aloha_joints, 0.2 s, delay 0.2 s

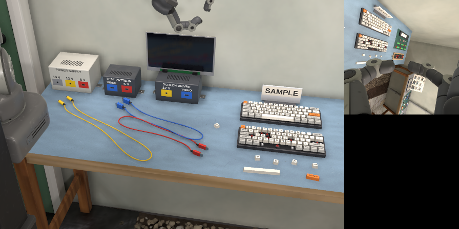R joints -32 27 -79 122 -86 -2 120, 512 -443 1280, 39 -73 -56, 22 -52 83, 24, tips 0 -25 158, 30 121 160, 0 22 160, -30 121 160. Torso joints 893. Camera -733 -653 1822, 79 20 -58, 24 -97 0
[-0.555, 0.463, -1.372, 2.127, -1.500, -0.043, 2.098, 0.16, 0.000, -0.025, 0.158, 0.030, 0.121, 0.160, 0.000, 0.022, 0.160, -0.030, 0.121, 0.160, 0.893]

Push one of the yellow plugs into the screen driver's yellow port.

[-0.600, 0.414, -1.239, 2.114, -1.858, -0.374, 1.809, 0.16, 0.000, -0.025, 0.159, 0.030, 0.124, 0.157, 0.000, 0.022, 0.160, -0.030, 0.124, 0.157, 0.892]
